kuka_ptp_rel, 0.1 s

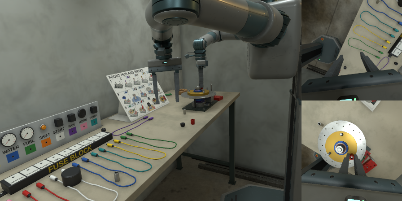R joints 98 59 -107 140 -95 80 64, 405 -265 129, 0 0 -100, 29 -96 0, 18. L joints 113 64 -114 135 -85 81 3, 428 312 184, 0 0 -100, 91 42 0, 70. Torso joints 709. Base. Camera 130 1095 394, 42 -88 -24, -91 -41 -9

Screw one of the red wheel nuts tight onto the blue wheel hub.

R: PTP_REL {A1 -0.08, A2 -0.08, A3 0.16, A4 0.12, A5 -0.01, A6 0.07, A7 12.31}
R: GRIP(0.0)
L: PTP_REL {A1 0.04, A2 0.00, A3 0.02, A4 -0.01, A5 0.06, A6 0.03, A7 -0.02}
